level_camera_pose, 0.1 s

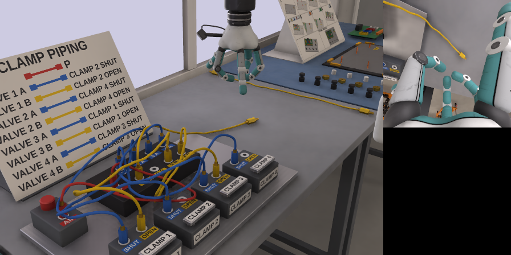R 118 408 1089, 1 100 -3, 95 0 32, 18, tips 0 -17 133, 113 -37 129, 10 14 133, -10 14 133, -113 -37 129. Base. Camera 558, 0 45 89, 100 1 0
R529602522501600497595500532018t500500500i500500500m500500500r500500500l500500500 B500500500

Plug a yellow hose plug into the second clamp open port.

R533607527500600499600500507018t500500499i499500500m500500499r500500499l500500499
